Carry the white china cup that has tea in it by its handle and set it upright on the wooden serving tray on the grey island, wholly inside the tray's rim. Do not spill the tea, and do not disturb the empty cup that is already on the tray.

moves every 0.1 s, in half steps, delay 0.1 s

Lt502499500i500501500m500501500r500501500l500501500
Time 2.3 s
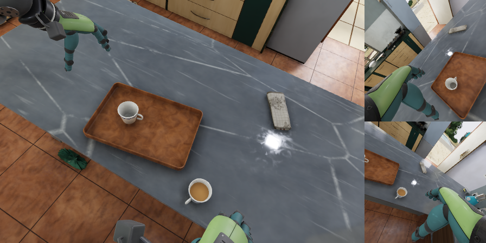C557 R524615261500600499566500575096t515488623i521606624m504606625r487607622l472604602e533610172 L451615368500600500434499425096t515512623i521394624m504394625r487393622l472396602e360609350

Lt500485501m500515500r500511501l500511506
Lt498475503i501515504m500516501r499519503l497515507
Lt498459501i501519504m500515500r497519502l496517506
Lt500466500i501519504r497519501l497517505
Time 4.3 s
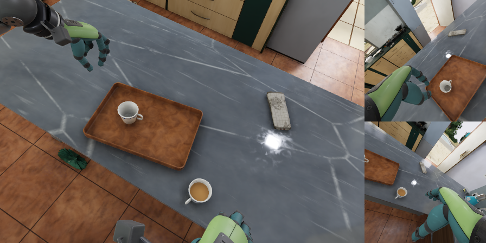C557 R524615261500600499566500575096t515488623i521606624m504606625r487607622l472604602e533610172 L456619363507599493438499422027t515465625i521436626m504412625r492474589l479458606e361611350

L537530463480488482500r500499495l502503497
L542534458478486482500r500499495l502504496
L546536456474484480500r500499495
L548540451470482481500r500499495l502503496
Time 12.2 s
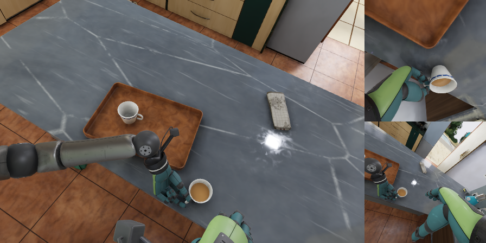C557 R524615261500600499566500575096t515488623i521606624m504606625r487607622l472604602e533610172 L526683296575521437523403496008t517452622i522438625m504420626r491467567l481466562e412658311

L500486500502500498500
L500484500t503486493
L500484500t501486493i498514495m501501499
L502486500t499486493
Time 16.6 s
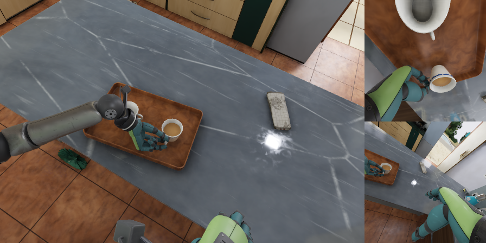C557 R524615261500600499566500575096t515488623i521606624m504606625r487607622l472604602e533610172 L507678344597523492523403511008t517451621i522437626m505419625r491467567l481466562e390659319

hold
hold
hold
L502502500500498500500
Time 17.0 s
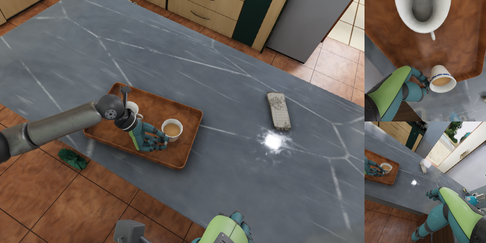C557 R524615261500600499566500575096t515488623i521606624m504606625r487607622l472604602e533610172 L507678344597523492523403511008t517451621i522437626m505419625r491467567l481466562e390659319

L502508502498498502500
L502510502498500502500
L500506502498500502500
L500504502
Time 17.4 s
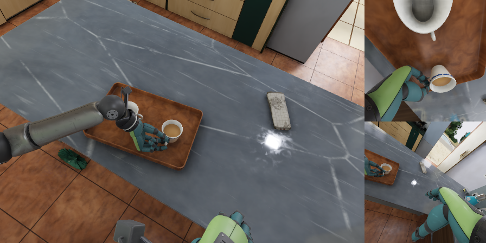C557 R524615261500600499566500575096t515488623i521606624m504606625r487607622l472604602e533610172 L507680344597524493525404513008t517451621i522437626m505419625r491467567l481466562e391659318

hold
hold
hold
hold
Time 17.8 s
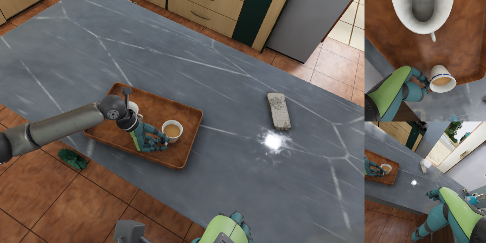C557 R524615261500600499566500575096t515488623i521606624m504606625r487607622l472604602e533610172 L507681345597524493525404514008t517451621i522437626m505419625r491467567l481466562e391659318

hold
hold
hold
hold
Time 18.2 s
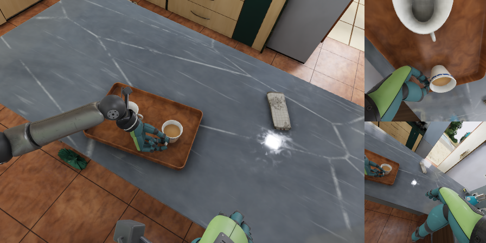C557 R524615261500600499566500575096t515488623i521606624m504606625r487607622l472604602e533610172 L507681345597524493525404514008t517451621i522437626m505419625r491467567l481466562e391659318

hold
hold
hold
hold
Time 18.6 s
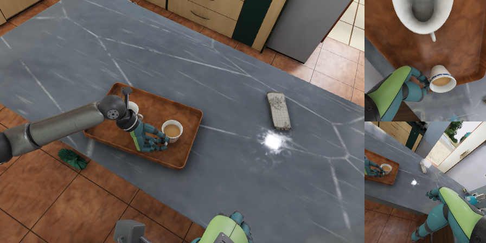C557 R524615261500600499566500575096t515488623i521606624m504606625r487607622l472604602e533610172 L507681345597524493525404514008t517451621i522437626m505419625r491467567l481466562e391659318

hold
hold
Lt498517505i500494500m500490500
Lt498527506m501489500
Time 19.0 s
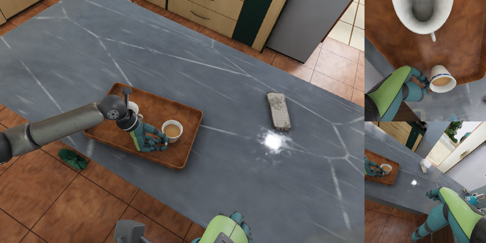C557 R524615261500600499566500575096t515488623i521606624m504606625r487607622l472604602e533610172 L507681345597524493525404514008t517451621i522437626m505419625r491467567l481466562e391659318

Lt498530506m501488501
L500502498498500500500t499512502i499494499m501488500
Lt500493499i500494500m500494500
Lt501486497m500502499
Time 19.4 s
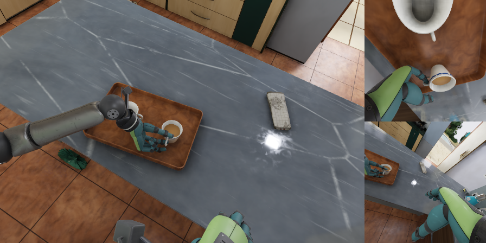C557 R524615261500600499566500575096t515488623i521606624m504606625r487607622l472604602e533610172 L507681344597524493525404514045t514477627i522430625m506405626r491467567l481466562e391659318

L500502500t501488498i501499501m499507500
Li501505501m500507500
hold
Li500505500m500502500
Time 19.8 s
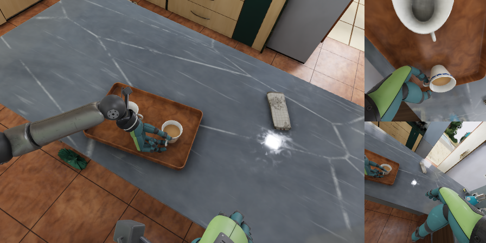C557 R524615261500600499566500575096t515488623i521606624m504606625r487607622l472604602e533610172 L507681344597524493525404514029t516463625i523430626m506410625r491467567l481466562e391659318

Lt500499500i499501500m500502500
Lm499503500
L500500500500502500500m499504500
L498500502500508500500m499505500
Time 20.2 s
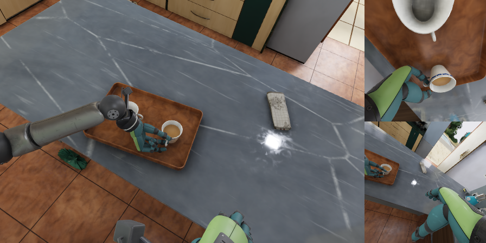C557 R524615261500600499566500575096t515488623i521606624m504606625r487607622l472604602e533610172 L507681344597524492525404514026t516462625i522432626m505411625r491467567l481466562e391659318

L498500504502512500500m500504499
L495500507502514500500m501501499
L491502507500514500500m502498499
L487502509500510500500m503494500
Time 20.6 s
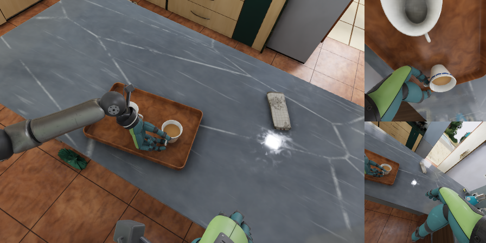C557 R524615261500600499566500575096t515488623i521606624m504606625r487607622l472604602e533610172 L507681345596524484526404511024t516462625i522432626m505415625r491467567l481466562e391658320

L485502507500506500500m503492500
L484502505i501499499m502491501
L486500505i501497499m500495501
L490500503i500499500m498502501
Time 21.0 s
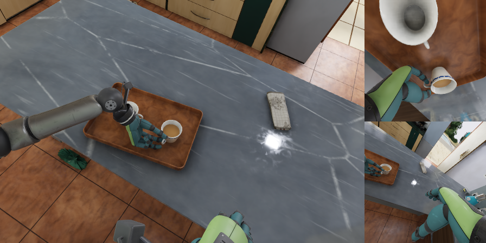C557 R524615261500600499566500575096t515488623i521606624m504606625r487607622l472604602e533610172 L503681346595524480526404510028t516462625i522432626m508406625r491467567l481466562e389657321

Li499499500m497505500
L498500500m497505500
hold
hold
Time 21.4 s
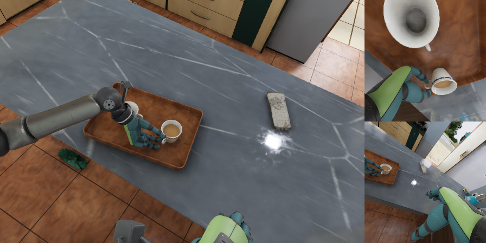C557 R524615261500600499566500575096t515488623i521606624m504606625r487607622l472604602e533610172 L502681347595524480526404510027t516462625i522430625m505410625r491467567l481466562e388657321

hold
hold
hold
L498498500t499500499
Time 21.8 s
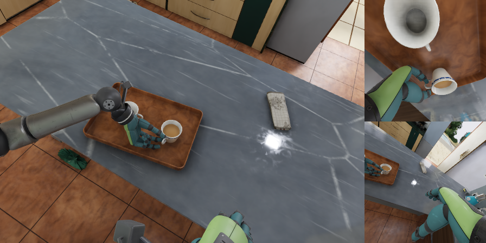C557 R524615261500600499566500575096t515488623i521606624m504606625r487607622l472604602e533610172 L502681347595524480526404510027t516462625i521430625m504411626r491467567l481466562e388657321

L494498503
L486492503
L482484504e481492512
L478470502
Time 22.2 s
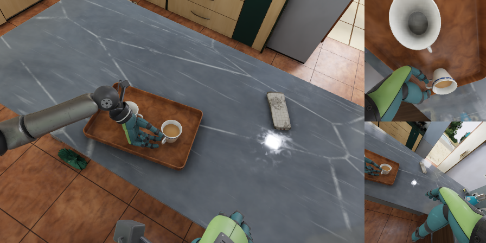C557 R524615261500600499566500575096t515488623i521606624m504606625r487607622l472604602e533610172 L500680347595524480526404511027t515462624i521430625m504411626r491467567l481466562e387657322

L478456500
L476442496
L475432494
L473424494
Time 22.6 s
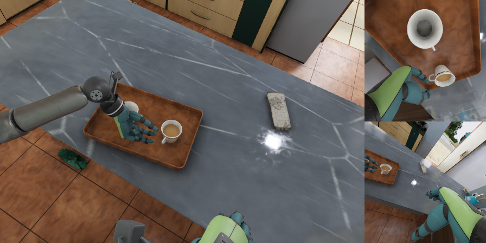C557 R524615261500600499566500575096t515488623i521606624m504606625r487607622l472604602e533610172 L495669347595524481527404510027t515462624i521430625m504411626r491467567l481466562e382655325

L475424494
L481442494
L488458497
L494480499
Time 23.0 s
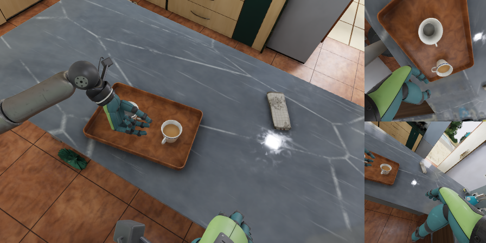C557 R524615261500600499566500575096t515488623i521606624m504606625r487607622l472604602e533610172 L491655346595524481527404510027t515462624i521430625m504411626r491467567l481466562e380651328

L498494500
hold
hold
hold
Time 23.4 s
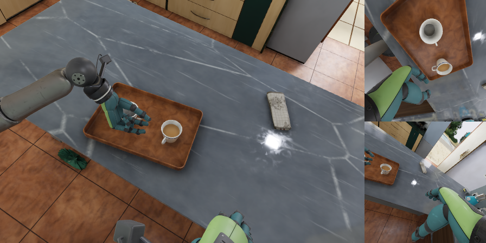C557 R524615261500600499566500575096t515488623i521606624m504606625r487607622l472604602e533610172 L490654346595524480527404510027t515462624i521430625m504411626r491467567l481466562e379651329

hold
hold
hold
hold
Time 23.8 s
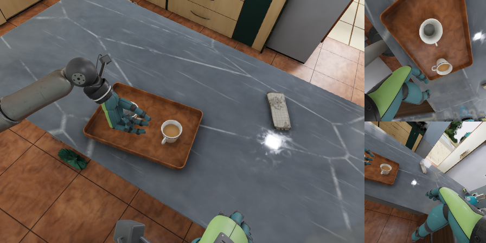C557 R524615261500600499566500575096t515488623i521606624m504606625r487607622l472604602e533610172 L490654346595524480526404510027t515462624i521430625m504411626r491467567l481466562e379651329

hold
hold
hold
hold
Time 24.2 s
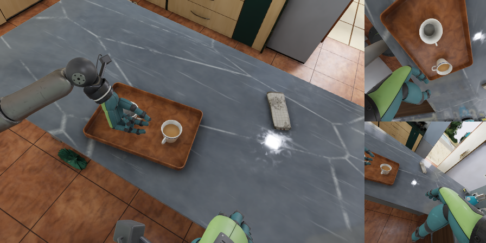C557 R524615261500600499566500575096t515488623i521606624m504606625r487607622l472604602e533610172 L490654346595524480526404510027t515462624i521430625m504411626r491467567l481466562e379651329

hold
hold
hold
hold
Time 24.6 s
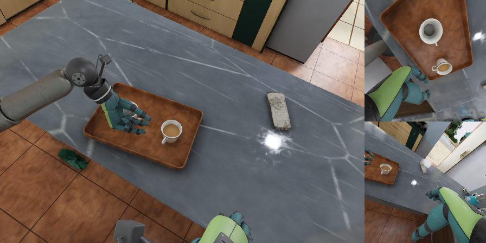C557 R524615261500600499566500575096t515488623i521606624m504606625r487607622l472604602e533610172 L490654346595524480526404510027t515462624i521430625m504411626r491467567l481466562e379651329

done
